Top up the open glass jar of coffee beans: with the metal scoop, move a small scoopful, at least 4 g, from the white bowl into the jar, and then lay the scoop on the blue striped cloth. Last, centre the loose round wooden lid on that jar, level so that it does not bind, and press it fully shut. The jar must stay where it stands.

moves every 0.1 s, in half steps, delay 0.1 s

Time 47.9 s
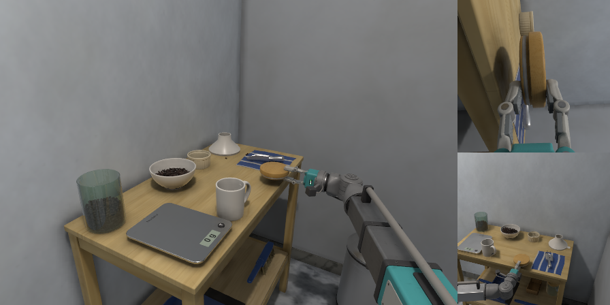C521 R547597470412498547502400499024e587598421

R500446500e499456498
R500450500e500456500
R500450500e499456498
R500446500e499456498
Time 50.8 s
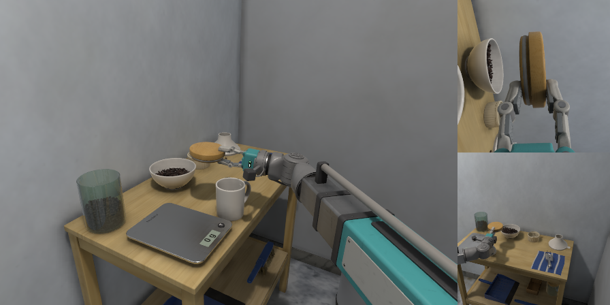C521 R489571433405493529507400498024e540574393

R413500443500490500500
R414500445500490500500
R414500445500490500500
R413498443500492500500
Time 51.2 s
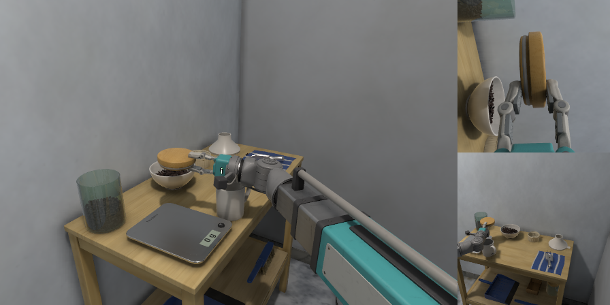C521 R470571421403493523507400498024e525574385

R414498445500492500500
R414500445500490500500
R417500446500490500500
R431498455
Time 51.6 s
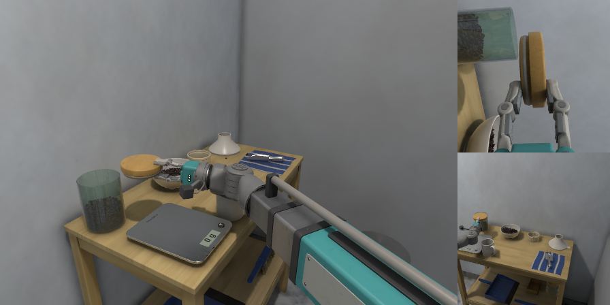C521 R451571409402493516507400499024e510574377

R452498468500496500500
R477500486500496500500
R494500496
hold
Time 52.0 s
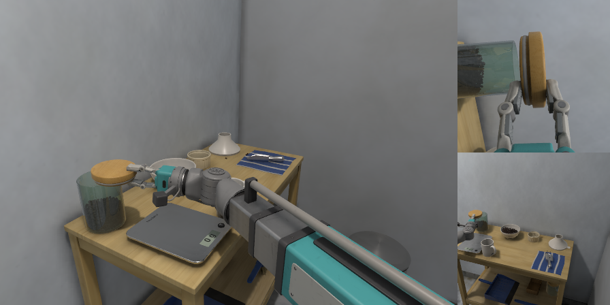C521 R442571403401493513507400499024e504574375

hold
R491502504
R480504510501500497500
R468506518500500496500
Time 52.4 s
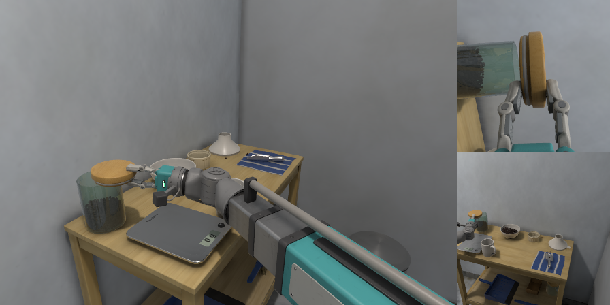C521 R441571403401493513507400499024e502574376

R465508519500500494500
R469510515499500492500
R479508511
R487506505498500496500
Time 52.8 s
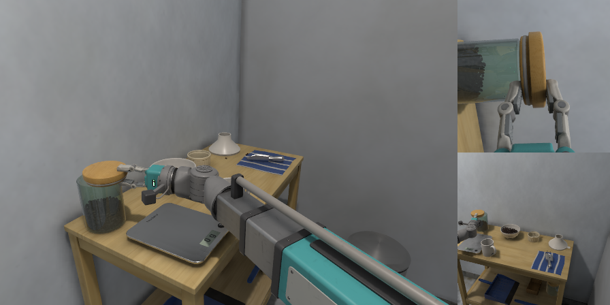C521 R434573407401498513502400499024e496574380

R493506503498500496515
hold
hold
hold
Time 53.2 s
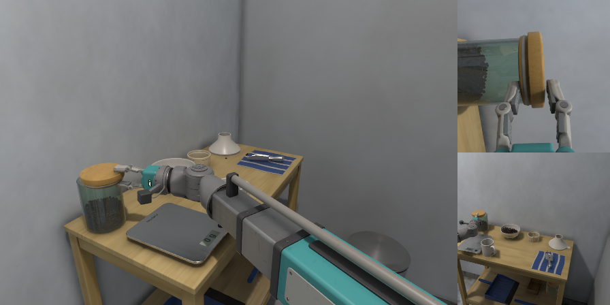C521 R433574408401499513501400500035e496574380

hold
hold
R508498499
R517498495
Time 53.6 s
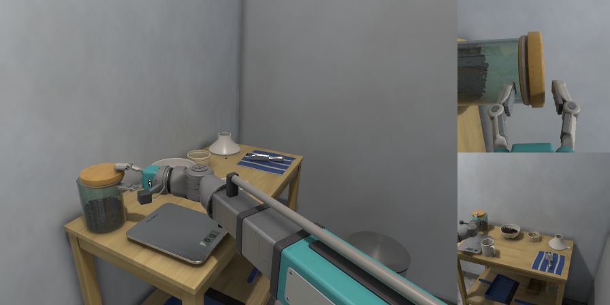C521 R433574408401499513501400500039e496574380

R528500484
R532500473
R529500471
R520500476
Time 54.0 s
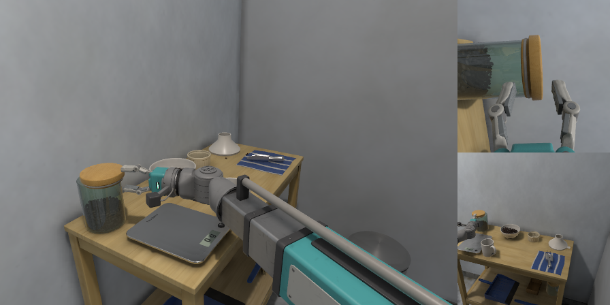C521 R440574403401500513500400500039e502574375

R511500489
hold
R500500500
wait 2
R500492500e500494500
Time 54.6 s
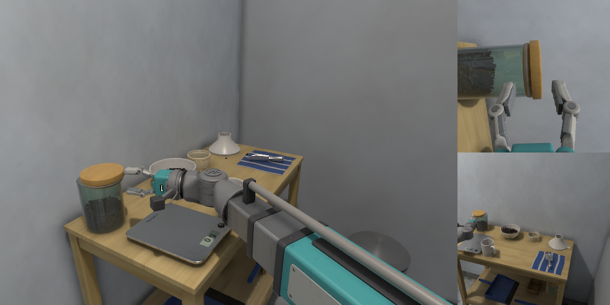C521 R441574401401500513500400500039e503574374

R500480500e500480500
R500466500e500466500
R500454500e499460498
R500444500e499456498
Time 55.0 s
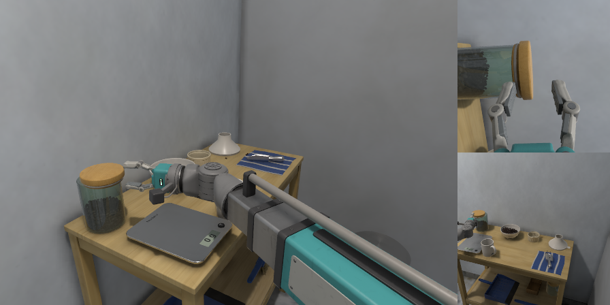C521 R441567401401499513501400500039e503568374

R500442500e499456498
R500446500e499456498
R500450500e499456498
R502450499500500496500e501456497
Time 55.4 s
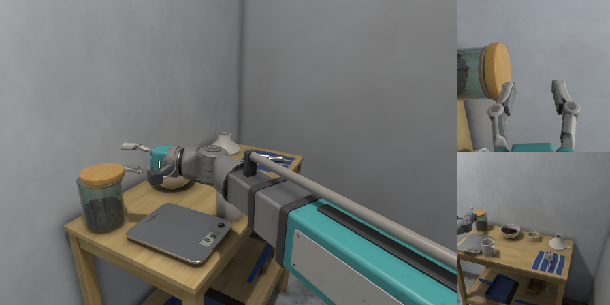C521 R441557401401498513502400500039e503558374

R500450500e502456499
R500448500e500456500
R500448500e500456500
R500450500e499456498
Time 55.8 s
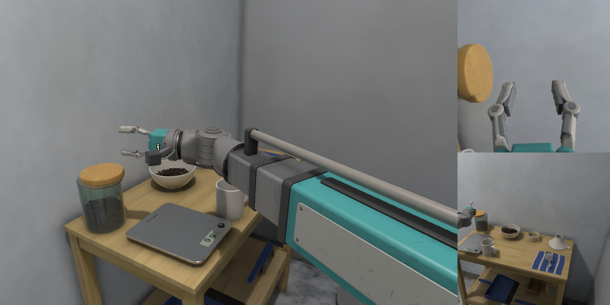C521 R441548401401498513502400499039e503550374

R500454500e500456500
R500466500e500458500
R500482500e499476498
R500494500
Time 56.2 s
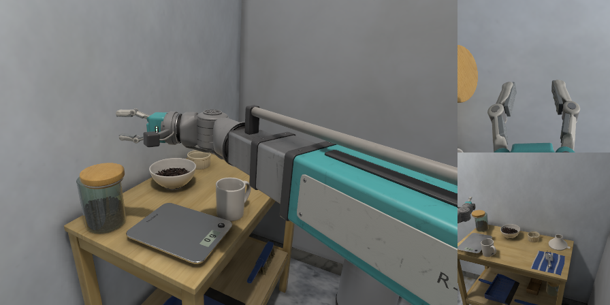C521 R441539401401500513500400500039e503540374

hold
hold
hold
R496512495497502493474
R492526492492504486500
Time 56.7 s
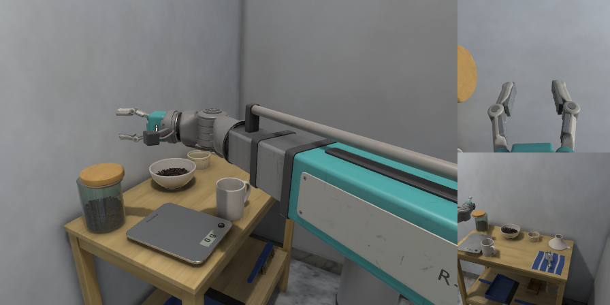C521 R441540401401500513500400500039e503540373

R488540488486506478500
R486550487484510472500
R488554488485514469500
R492554490487518469500
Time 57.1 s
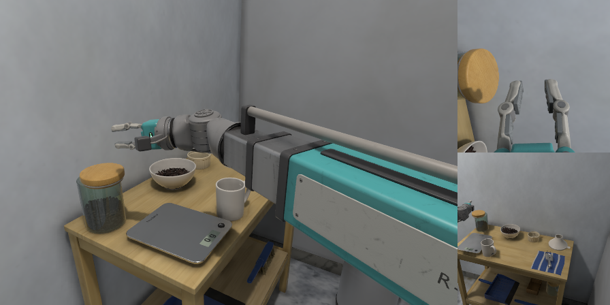C521 R438549399403518518483402510016e500540368

R495550493488522471500
R496546495491526473500
R499538498494528476500
R500530500498532479500
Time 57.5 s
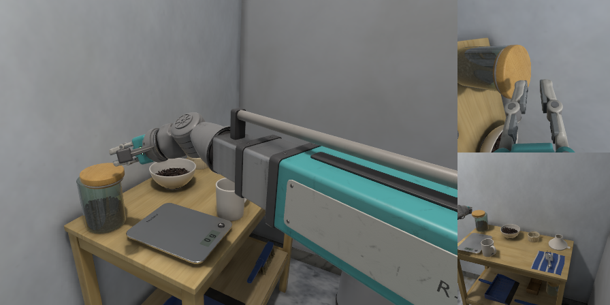C521 R437559397414539532467408522013e495540361

R496520502502534484500
R492512501505530487500
R491518504500522485500
R490528506493514479500
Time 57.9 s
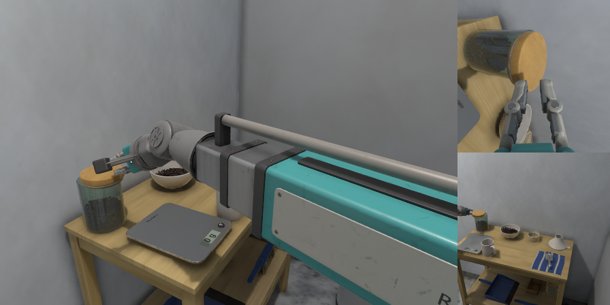C521 R436563398428547550462412529013e488540355

R487534510489506479500
R488532512488502481500
R486520513491500489500
R486510513495500493500
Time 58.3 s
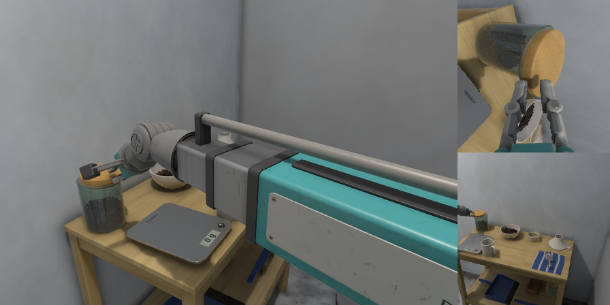C521 R433569400437560549452420537013e481540358

R485506511497500497500
R487504510497500497500
R489504509
R490502508499500498500
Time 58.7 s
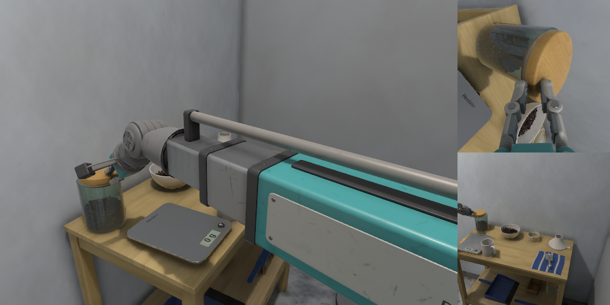C521 R430571402439563548450422539014e478540361

R490504506499500498500
R490502506
R489502509
R489502509
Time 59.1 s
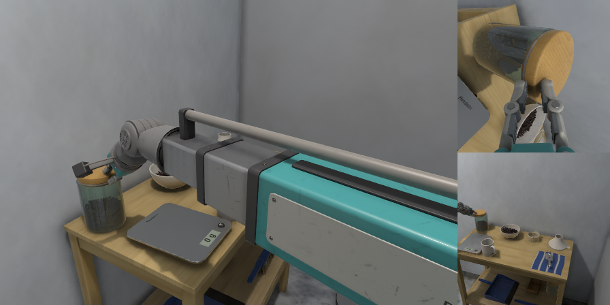C521 R428571403439564548450423539014e476540362

R492502506
R493502505
hold
hold
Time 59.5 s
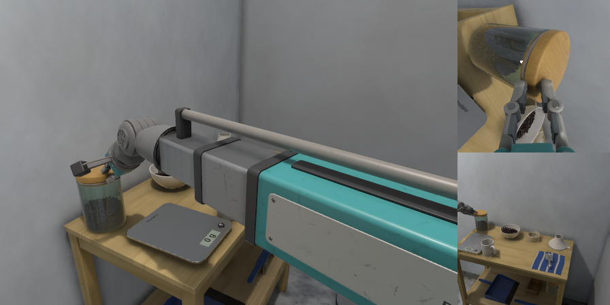C521 R427571404439564547450423539014e475540363

hold
hold
R503500497
R506498493501500502500
R510488492505500507500
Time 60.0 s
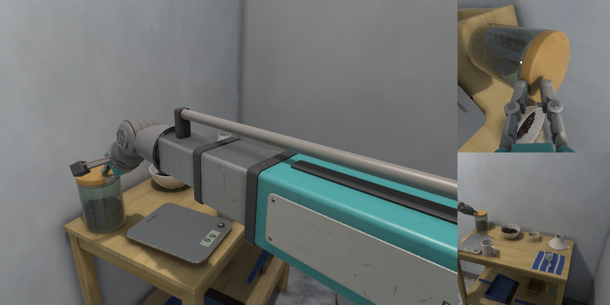C521 R427571404439564547449423539014e475540363

R507480495507498512486
R495474504511498515500
R479474517510500513500
R464490528
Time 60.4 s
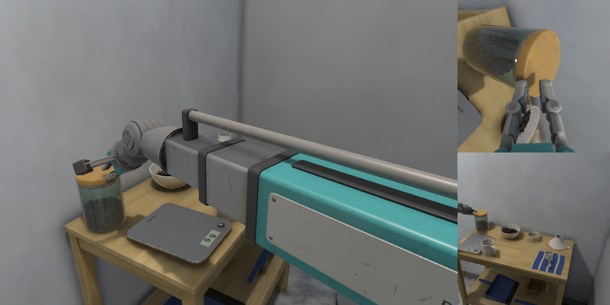C521 R427567404434555551456417534006e477540362

R456504534499500498500
R458514533494500492500
R467516525492500490500
R482514514492500490500
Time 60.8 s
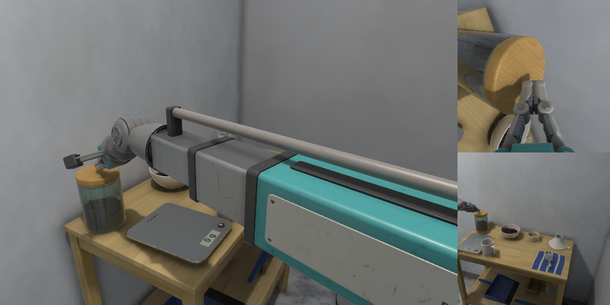C521 R418568411435558550454418535000e468540369

R492514506494500492500
R498512501494500492500
R500514500494500492500
R498516501492500492500
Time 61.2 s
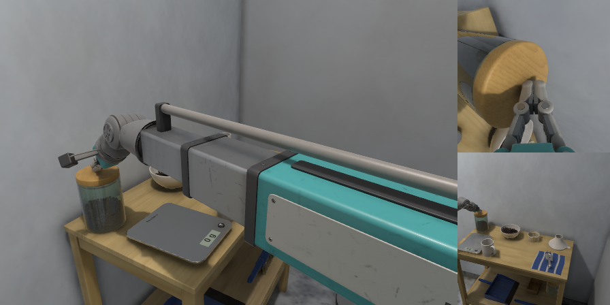C521 R417570412438563548450422538000e465540372

R498516501492500492500
R498518501
hold
hold
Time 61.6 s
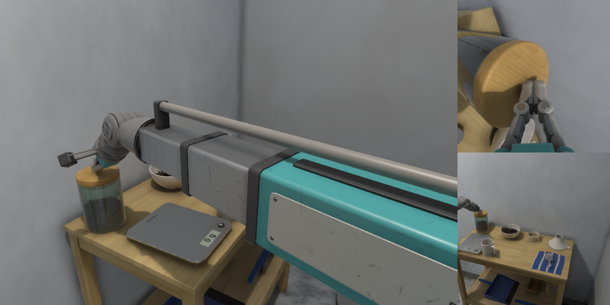C521 R417570412439564547450423539000e464539372

R495506504500500500510
R495506504499500498505
hold
hold
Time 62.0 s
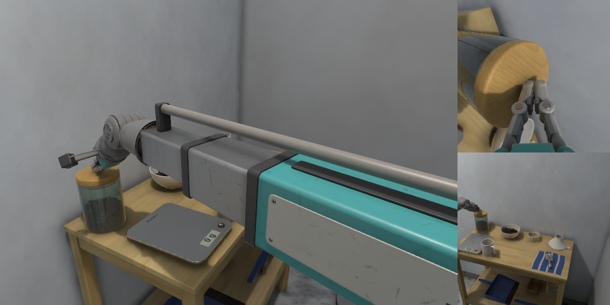C521 R417570412438563547450422538002e465540371

hold
R494506507
R494508507
R494510507497500497500
R494512507496500495500
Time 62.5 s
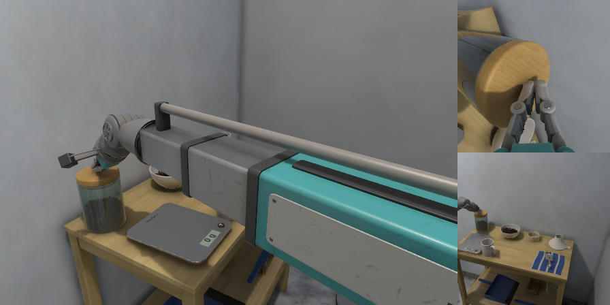C521 R417570412439563547450423539002e465540372

R492514508495500493500
R492514508495500493500
hold
R492514508496500495506
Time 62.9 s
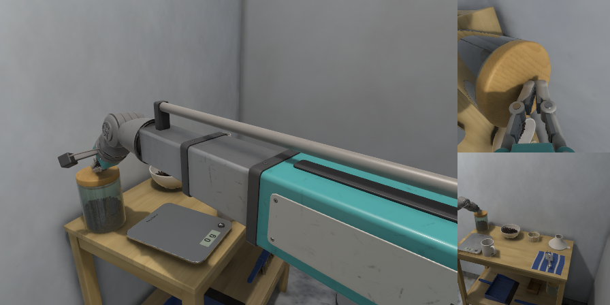C521 R417570412440565546449424540003e464539372

hold
hold
hold
hold
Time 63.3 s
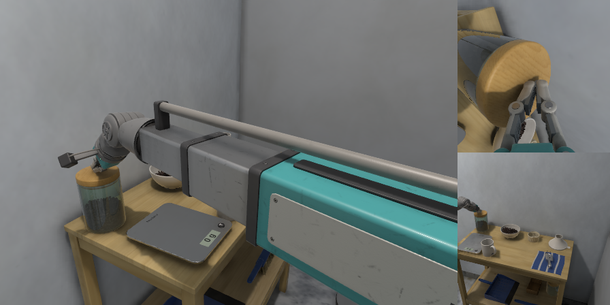C521 R417570412440565546449424540003e464539372

R492506508500500500500
R493496505504500505540
R502484495510500513540
R515470479512500519540
R533470454511500515540
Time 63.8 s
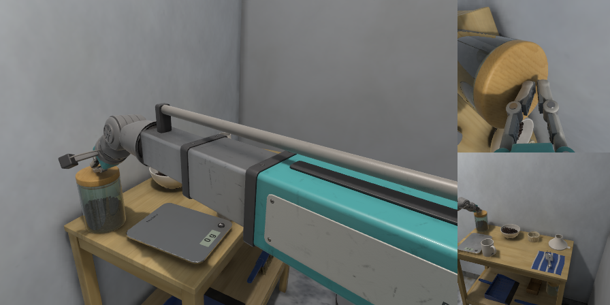C521 R418569411435558550454419536015e469540368

R542478435508500510540
R548488417504500505540
R549494414501500502534
R541498426
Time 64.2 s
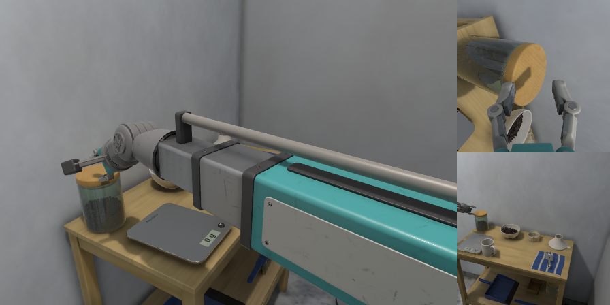C521 R427565396432551552460414531049e480540351

R528498447
R513500475
R504500494
hold
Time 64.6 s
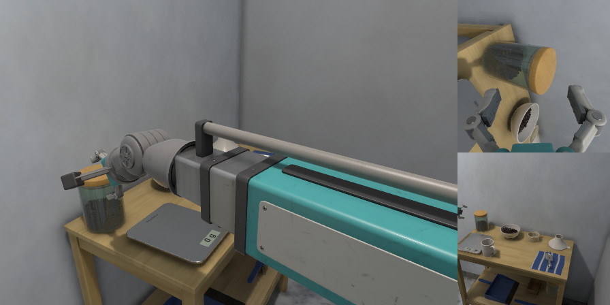C521 R432565387432551552460414532070e485539344

hold
hold
hold
hold
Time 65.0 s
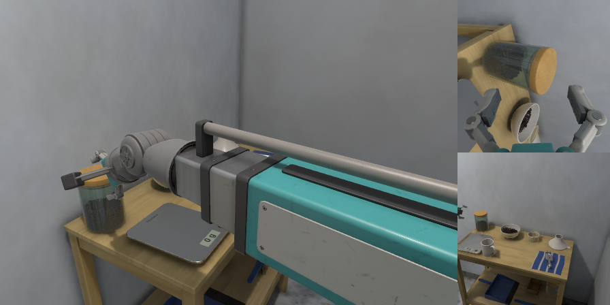C521 R432565387432551552460414532070e484540344

hold
hold
hold
hold
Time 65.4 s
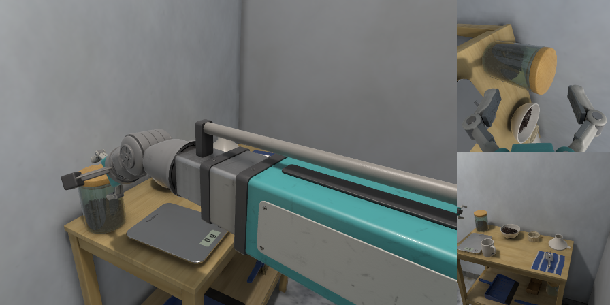C521 R432565387432551552460414532070e484540345

done
